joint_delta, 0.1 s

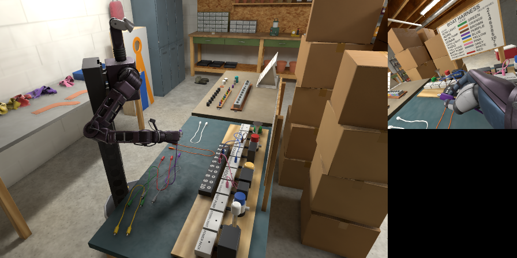R joints -52 17 53 124 107 -41 6, 258 -357 200, 61 67 -43, 76 -64 8, 2, tips 13 28 104, 13 49 105, 6 38 53, -9 36 47, -18 35 43. Torso joints 744. Base. Camera -35 -1387 838, 30 81 -50, 94 -35 -2

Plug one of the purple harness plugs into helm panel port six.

R514467592481659416460498t502515494i503486495m500500500r500500500l501499501
